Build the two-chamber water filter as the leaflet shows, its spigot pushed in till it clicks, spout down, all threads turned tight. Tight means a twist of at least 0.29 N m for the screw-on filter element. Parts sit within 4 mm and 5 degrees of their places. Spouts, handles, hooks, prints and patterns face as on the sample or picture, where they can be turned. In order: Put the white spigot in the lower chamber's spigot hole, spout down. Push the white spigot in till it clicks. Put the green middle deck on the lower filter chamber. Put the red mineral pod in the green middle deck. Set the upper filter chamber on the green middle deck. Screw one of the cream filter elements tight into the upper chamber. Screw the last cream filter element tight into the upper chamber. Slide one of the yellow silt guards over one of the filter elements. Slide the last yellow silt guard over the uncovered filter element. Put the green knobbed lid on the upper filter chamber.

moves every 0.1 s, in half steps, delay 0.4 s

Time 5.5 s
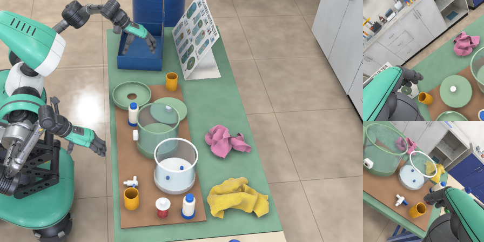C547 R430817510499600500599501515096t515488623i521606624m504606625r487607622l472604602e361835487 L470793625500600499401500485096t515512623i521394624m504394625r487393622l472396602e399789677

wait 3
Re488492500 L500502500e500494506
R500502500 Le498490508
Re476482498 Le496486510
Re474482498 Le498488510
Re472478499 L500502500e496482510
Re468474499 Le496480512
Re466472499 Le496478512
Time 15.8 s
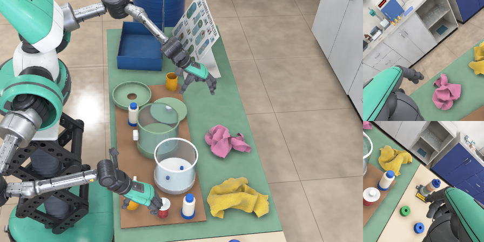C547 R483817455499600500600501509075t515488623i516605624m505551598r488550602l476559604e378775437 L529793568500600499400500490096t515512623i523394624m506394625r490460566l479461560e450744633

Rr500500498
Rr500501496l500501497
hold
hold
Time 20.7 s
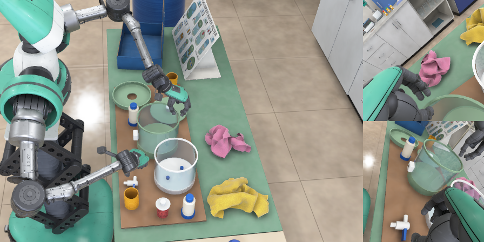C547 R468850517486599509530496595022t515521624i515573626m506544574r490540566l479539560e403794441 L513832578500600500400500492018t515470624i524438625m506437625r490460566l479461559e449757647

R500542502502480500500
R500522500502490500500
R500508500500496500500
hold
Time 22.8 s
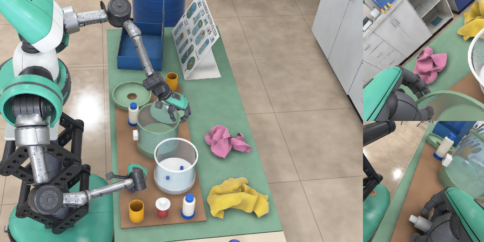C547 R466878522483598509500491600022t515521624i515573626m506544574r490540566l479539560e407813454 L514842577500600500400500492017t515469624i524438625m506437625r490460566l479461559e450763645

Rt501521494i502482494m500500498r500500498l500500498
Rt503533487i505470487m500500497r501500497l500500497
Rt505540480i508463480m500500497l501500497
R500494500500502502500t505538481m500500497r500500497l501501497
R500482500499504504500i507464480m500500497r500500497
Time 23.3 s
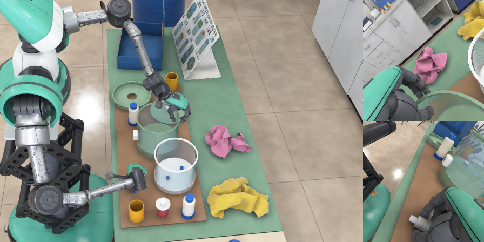C547 R466878522483598509500491600010t515528624i515564625m506544574r490540566l479539560e407813454 L514842577500600500400500492017t515469624i524438625m506437625r490460566l479461559e450763645

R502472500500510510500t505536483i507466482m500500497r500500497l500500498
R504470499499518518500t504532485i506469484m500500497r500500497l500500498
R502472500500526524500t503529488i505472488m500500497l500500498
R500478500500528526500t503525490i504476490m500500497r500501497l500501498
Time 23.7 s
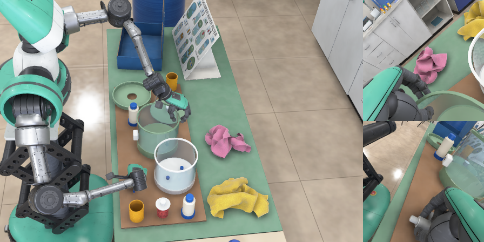C547 R466877522482598509501491600005t515532623i515562624m507544570r490540562l479540556e407812454 L514842577500600500400500492017t515469624i524438625m506437625r490460566l479461559e450763645

R493484503499530528500t503523491i503478491m500500497l500501498
R489486504499530528500t503520493i501480492m500500497
R483488507499530530500t504519493m500501498r499501499l500501499
R478490511499530528500i503481493l500501499
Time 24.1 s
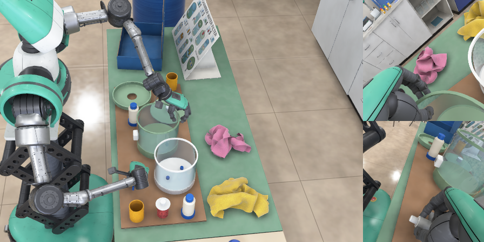C547 R466871522471595512515493599006t515532623i517562625m507544567r490540559l479540553e408811453 L514842577500600500400500492017t515469624i524438625m506437625r490460566l479461559e450763645

R470492511499530528500t503519494m500501499r499501499
R463494514499528528500r500501499
R463496514499528530500t502520493i504480492r500502499
R467498515499530528500
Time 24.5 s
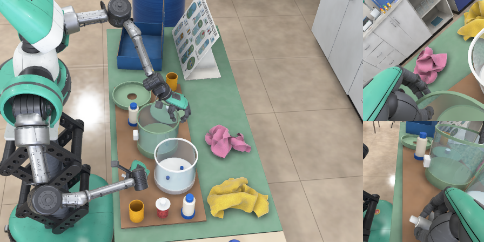C547 R463869524455587519536499593006t515532623i515562625m507545563r490541557l478542551e406810452 L514842577500600500400500492017t515469624i524438625m506437625r490460566l479461559e450763645

R473498514499530528500
R475498516499530528500t502522492i503478491
R479500517499528528500t503524490i503475489
R481500519499528528500t503526490i502474489
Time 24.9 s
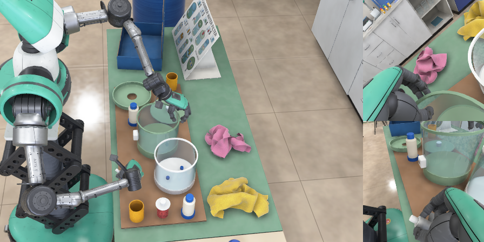C547 R455867527442577528553509584007t516532624i516562625m507545562r490543556l478542551e402808449 L514842577500600500400500492017t515469624i524438625m506437625r490460566l479461559e450763645

R484502522499530528500i503473488
R486502522497530530500i504474489
R488502524499530528500t504525490i501475489
R492502527499528528500t504524491i503477490
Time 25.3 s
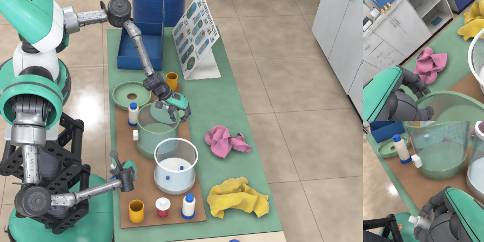C547 R450866530435564540566522572007t515532624i516562625m507545562r490543556l478542551e399807448 L514842577500600500400500492017t515469624i524438625m506437625r490460566l479461559e450763645

R495502528499528528500t504521493i503479492
R497502530497530528500i502480492
R499502532499530528500t502519493i503481493
R499502532499530528500t501518494i503482494e501506504
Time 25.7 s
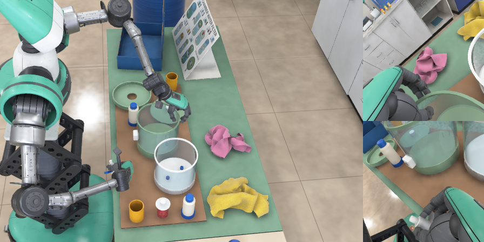C547 R448866536433551554574537557007t515532624i518562625m507545562r490543556l478542551e397808449 L514842577500600500400500492017t515469624i524438625m506437625r490460566l479461559e450763645

R501502533499530528500t501517494i503483494
R499504532497530528500
R499504532499530528500t501516495
R499502532499530528500i503482493
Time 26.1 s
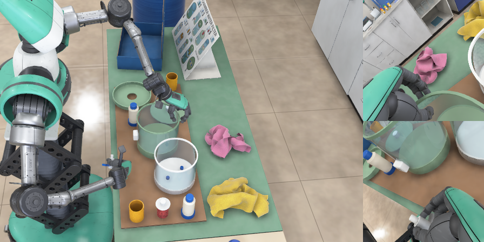C547 R447866542436538567574553541007t517532624i515562625m507545562r490543556l478542551e396810450 L514842577500600500400500492017t515469624i524438625m506437625r490460566l479461559e450763645

R498500534499530528500t501518494i503481493
R498502534499530528500
R498502534499530528500
R496502534499530530500
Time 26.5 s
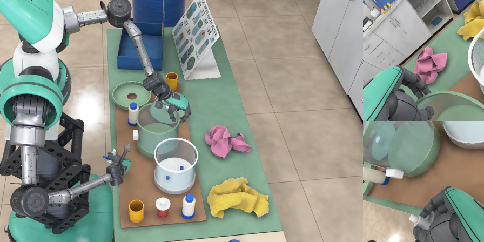C547 R447866549444526579568568526007t517532624i515562625m507545562r490543556l478542551e395812451 L514842577500600500400500492017t515469624i524438625m506437625r490460566l479461559e450763645

R496502536497530530500
R497502540497530528500t501519494i504480493
R499502540499530528500
R502500539499530528500
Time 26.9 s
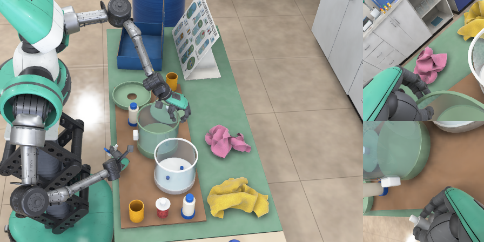C547 R448866557457516589557581512007t516531624i515562625m507545562r490543556l478542551e394815454 L514842577500600500400500492017t515469624i524438625m506437625r490460566l479461559e450763645

R503500533499530530500i501481493
R506500527499530528500t502517494i501483493
R507502519499530530500t502516495i501484494
R510500514499530528500t502515496i502485495
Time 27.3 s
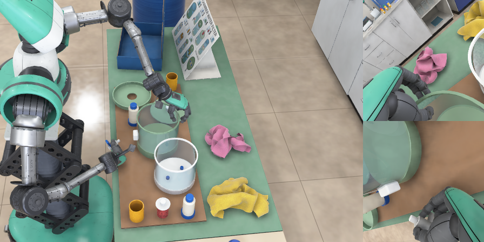C547 R448867565474510596540592501007t516531624i518562625m507545562r490543556l478542551e392819459 L514842577500600500400500492017t515469624i524438625m506437625r490460566l479461559e450763645

R515500509499528528500t502516495i502484494
R519500505498526526500
R522500502498522522500
R520498501499516516500
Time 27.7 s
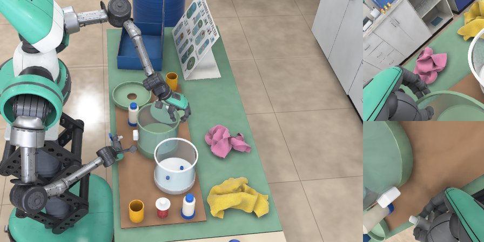C547 R450866570492507599520598494007t516531624i516562625m507545562r490543556l478542551e389823464 L514842577500600500400500492017t515469624i524438625m506437625r490460566l479461559e450763645

R514498500
R506498501500504502500
hold
R500500502500500500500
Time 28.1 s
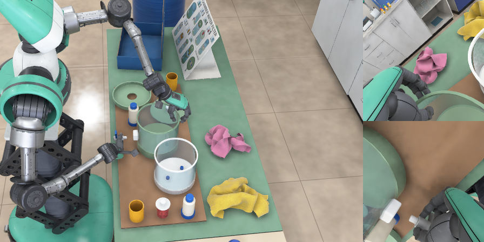C547 R455867571508508599502600492007t516531624i516562625m507545562r490543556l478542551e389826467 L514842577500600500400500492017t515469624i524438625m506437625r490460566l479461559e450763645

R500500500
hold
R500498500
R509496510500498502500
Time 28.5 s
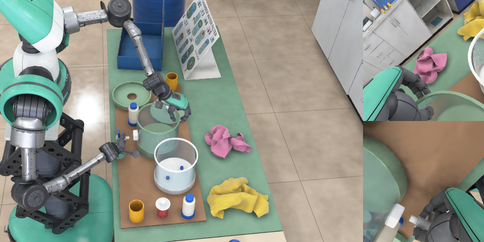C547 R456866571510509599499600491007t516531624i516562625m507545562r490543556l478542551e389826468 L514842577500600500400500492017t515469624i524438625m506437625r490460566l479461559e450763645

R516492517497494504500
R520494515
R523496510
R521498506
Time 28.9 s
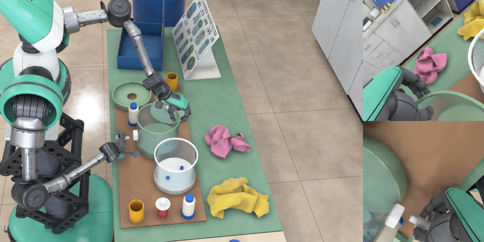C547 R457866571509509599499600491007t516531624i516562625m507545562r490543556l478542551e390827468 L514842577500600500400500492017t515469624i524438625m506437625r490460566l479461559e450763645

R520498501
R520500501
R518500501
R512498502
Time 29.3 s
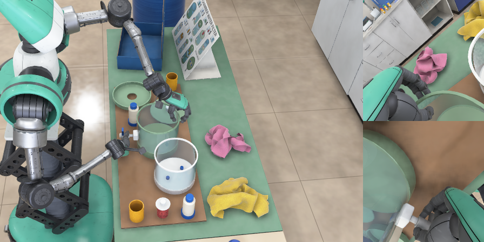C547 R461865574507510599498599490007t516531624i516562625m507545562r490543556l478542551e395829471 L514842577500600500400500492017t515469624i524438625m506437625r490460566l479461559e450763645

hold
hold
Rt502517494i503483494
hold
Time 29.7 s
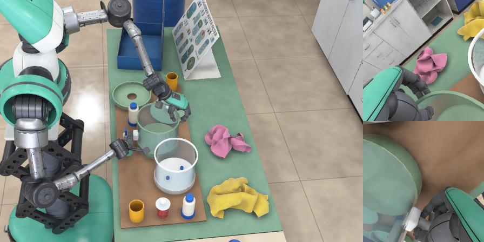C547 R464865574506510599498599490007t515531624i516562625m507545562r490543556l478542551e397829473 L514842577500600500400500492017t515469624i524438625m506437625r490460566l479461559e450763645

Rt501509498i501491498
Rt500499500i499500500
Ri500501500
R500500500t500498500i500501500
Rt500498500i500501500
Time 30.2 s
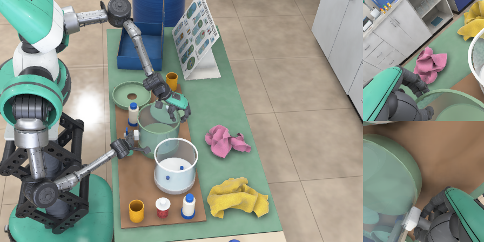C547 R464865574507510599498599490007t515531624i516563625m507545562r490543556l478542551e397829473 L514842577500600500400500492017t515469624i524438625m506437625r490460566l479461559e450763645

Rt500497500i500502500
Rt500491500i500509500m500499504r500498504l501498502
Rm500499506r500499503l500499503
Rm500500506r500498507l501498506
Rm500500506r500500504l500499504
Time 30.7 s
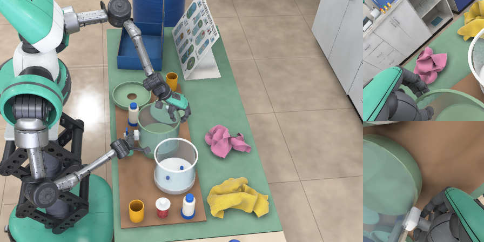C547 R464865574507510599498599490011t515528624i515565625m507545562r490543556l478542551e397829473 L514842577500600500400500492017t515469624i524438625m506437625r490460566l479461559e450763645

Rm500500505r500500504
Rm499499504r500500502l500500502
R499500494r500500502
R498498486m500500502
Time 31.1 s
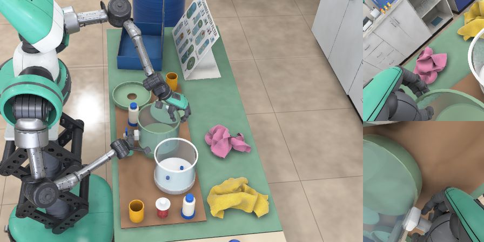C547 R464865574507510599498599490023t515520624i515573625m507544569r490541561l478540555e397829473 L514842577500600500400500492017t515469624i524438625m506437625r490460566l479461559e450763645

R498496473m500500501r500499501l501500501
R498494463r500499501
R489492466
R473488479502504500500r500499501l500499501
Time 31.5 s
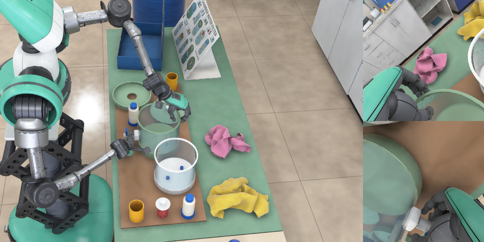C547 R464865573507510599498599490024t515520624i515574625m506543573r490541564l478540558e397829472 L514842577500600500400500492017t515469624i524438625m506437625r490460566l479461559e450763645

R458484495500506500500
R447482501500508500500
R454480511500508500500
R468482521
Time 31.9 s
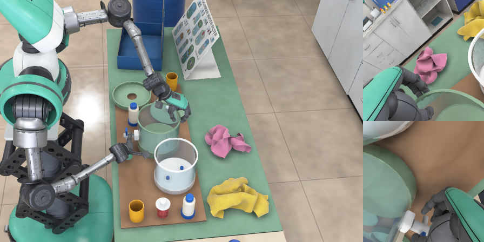C547 R463864567507510599498599490024t515520624i515574625m506544574r490541565l479540559e393826467 L514842577500600500400500492017t515469624i524438625m506437625r490460566l479461559e450763645

R485486532
R496490536
R501494529
R502496514
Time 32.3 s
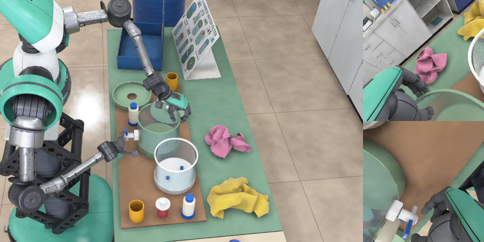C547 R454861568513510599497599490024t515520624i515574625m506544574r490540566l479539560e386824465 L514842577500600500400500492017t515469624i524438625m506437625r490460566l479461559e450763645

hold
hold
hold
R502498500 Lt500497500i500502500m500503500
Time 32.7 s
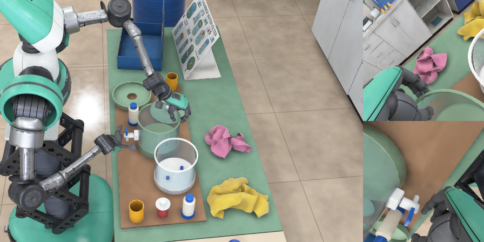C547 R453859574513510599497599490024t515520624i515574625m506544574r490540566l479539560e387827469 L514842577500600500400500492017t515469624i524438625m506437625r490460566l479461559e450763645

R506498501 Lt500495500i500505500m500505500
R508498501 Lm500505500
R506498501 Lt500495500i500503500
R504498501 L498502500t500496500i500499500m500500499
R506500501500502500500 L494502499t500496500
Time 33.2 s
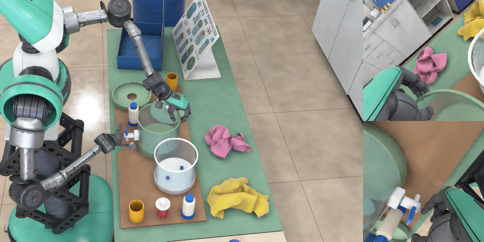C547 R453858574513510599497599490024t515520624i515574625m506544574r490540566l479539560e387827469 L514842577500600500400500492015t515468624i524439625m506438626r490460566l479461559e450763645

R512500500 L490506498t500496500
R518498501 L486510498t499496500e500498500
R524498500e522502502 L484516499t500497499i499505499m500503499
R530498501i501500500 L480520499t501485493i498512496m500511496r500500498l500500498
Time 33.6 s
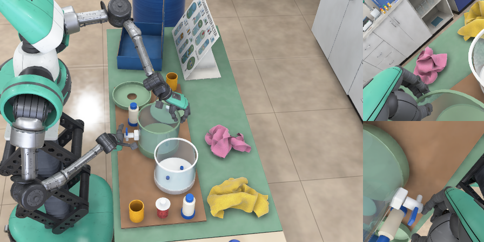C547 R454858574513510599497599490024t515520624i515574625m506544574r490540566l479539560e388827469 L514842577500600500400500492007t515462624i524440626m506440626r490460566l479461559e450763645

R533498499 L476526498t504473485i496521492m499520491r500500497l500500497
R535498500 L472530497t505467479i495528489m498526488r500500497l501500497
R535498500i502498500 L470530495t504478485r500500497l501499497
R533498497 Lt503480487r500500497
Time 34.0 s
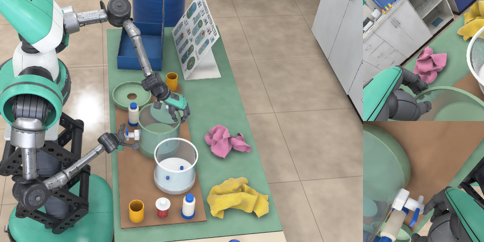C547 R456858574512510599495599490024t515520624i514574625m506543574r490540566l479539560e391828470 L513843577502600500400502492008t515457624i525434627m506434626r490460566l479461559e450762645

R521498495i503498500 L481520493r500500497l500500498
R507498495 L491512494500504510500r500500497l500500498
R491498494 L499504496t501481486l500500498
R479498494i503498501 L507496497r500499497l500499498
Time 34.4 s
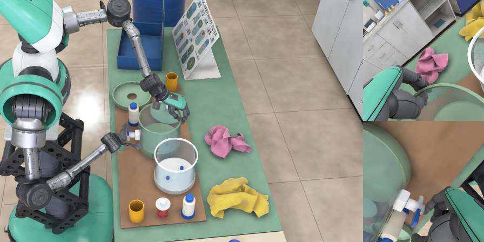C547 R457859575511511599493599490024t515520624i514575625m506543574r490540566l479539560e392828471 L513843578505600500401505491000t519443617i530434627m512432626r490460562l479460555e450763645

R480498497 L505496497t502477483i491524490m494523489l500499498
R488498498 Lt503473481i492521491m494520490
Ri499501499
Lr500499499l500499499
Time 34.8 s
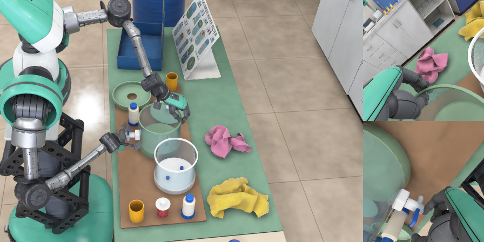C547 R456858574513510599495599490024t515520624i515574625m506543574r490540566l479539560e389827469 L514843577502600500400502492000t519447619i529437626m511436626r490460559l479460553e450763645

Ri498501500 L500498502
Le497510508
L500498500t505472481i493521491m503519490r499498499e493544515
Le489572520
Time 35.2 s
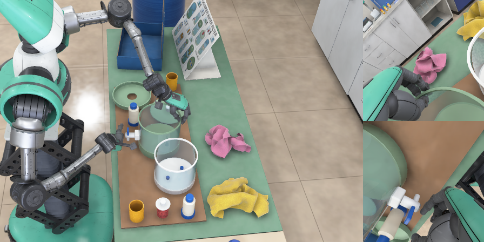C547 R454858574513510599497599491023t515520624i516573625m506543574r490540566l479539560e388827468 L514842577501600500400501492000t516448619i527439626m502439626r490459557l478459551e450763644

L498498498e485582518
Lt505473481i497523490m504520489e482582513
Le479582505
L498496498e476582498
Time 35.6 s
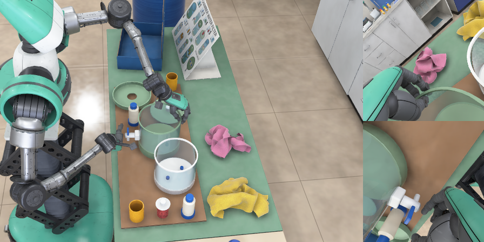C547 R454858574513510599497599490024t515520624i515574626m506543574r490540566l479539560e388827468 L514842577500600500400500493000t515448619i524438626m501439625r490458556l478458551e449770647

Le475580492
Le472580483
L499496496e471578477
Lt504473481m506521489e468574470
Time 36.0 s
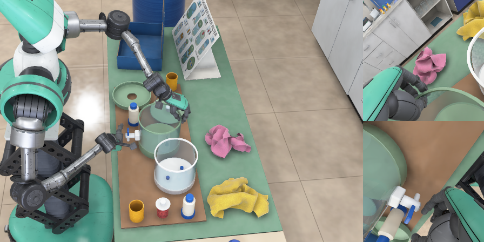C547 R454858574513510599497599490024t515520624i515574626m506543574r490540566l479539560e388827469 L514843577500600500400500492000t513448619i523438626m499439625r490457556l478458551e445787648

L497496493e467572464
L497494493e467570456
Le464566449
Lt503474483i498522491e463562443
